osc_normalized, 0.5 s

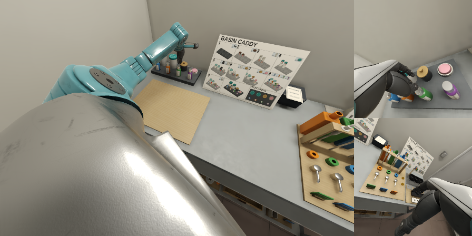R 460 -391 263, 0 -1 -100, 100 0 0, 96, tips 15 -12 123, 21 106 124, 4 106 125. L 524 636 123, 3 1 -100, -53 -85 -3, 8, tips 17 -50 121, 21 -93 127, 4 -52 123. Base. Camera 106 59 537, 32 47 -82, 83 -56 0

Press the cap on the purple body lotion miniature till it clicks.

[0.000, 0.000, 0.000, 0.000, 0.000, 0.000, -1.00, 0.000, 0.000, 0.000, 0.000, 0.000, 0.000, 0.000, 0.000, 0.000, 0.031, -0.053, 0.012, 0.000, 0.000, 0.000, 0.57, -0.005, 0.037, 0.011, 0.001, 0.034, -0.006, 0.000, -0.013, 0.005, 0.000, 0.000, 0.000]
